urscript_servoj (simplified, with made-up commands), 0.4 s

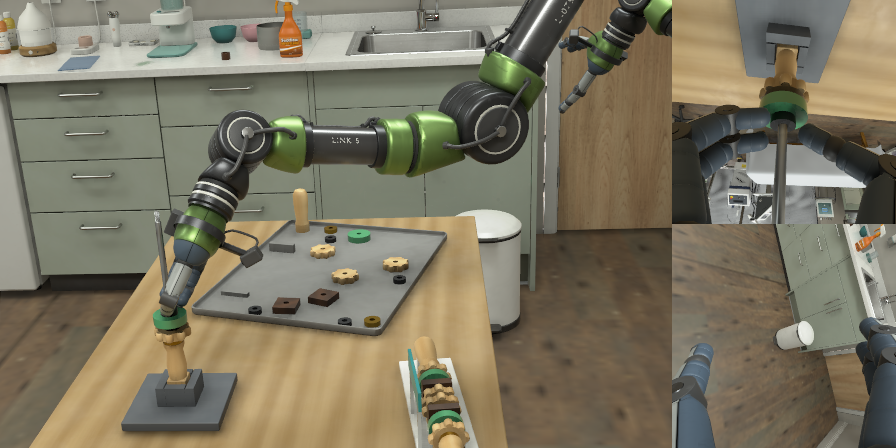R joints 6 -15 135 19 -97 30, 496 -230 240, 83 -12 -54, 38 -58 72, 126, tips 0 -75 146, 12 74 147, -12 74 147. L joints 67 28 71 -31 -63 -97, 318 854 148, 32 32 -89, -71 71 0, 23, tips 0 20 129, 12 -19 130, -12 -20 131. Torso joints 753. Base. Camera -695 1393 675, 72 -59 -35, -65 -76 -6
right: servoj([0.0990, -0.2566, 2.3534, 0.3271, -1.6961, 0.5165])
right: rq_move(0)
right: set_thumb([0.000, -0.075, 0.146])
right: set_index([0.012, 0.074, 0.147])
right: set_middle([-0.012, 0.074, 0.147])
left: servoj([1.1708, 0.4870, 1.2436, -0.5497, -1.1040, -1.6891])
left: rq_move(209)
left: set_thumb([0.000, 0.020, 0.129])
left: set_index([0.012, -0.019, 0.130])
left: set_middle([-0.012, -0.020, 0.131])
set_torso([0.753])
set_base([0.000, 0.000, 0.0000])

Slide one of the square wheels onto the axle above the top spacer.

right: servoj([0.1009, -0.2569, 2.3537, 0.3283, -1.6963, 0.5150])
left: servoj([1.1800, 0.3800, 1.4372, -0.5243, -1.1734, -1.7465])
left: rq_move(169)
left: set_thumb([0.000, 0.033, 0.130])
left: set_index([0.012, -0.032, 0.130])
left: set_middle([-0.012, -0.032, 0.130])
set_base([0.000, 0.000, -0.0005])
